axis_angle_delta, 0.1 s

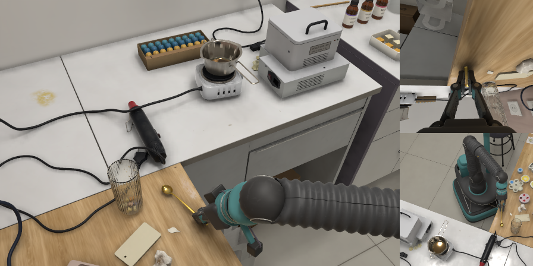R 531 12 774, 53 -23 -82, 43 90 3, 5. Camera 394 450 1499, 22 -67 -71, -95 -31 1

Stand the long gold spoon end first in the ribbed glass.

position: 0.1 -0.1 2.8; rotation: 0.84 0.00 -0.53 7.5; gripper: 0.0
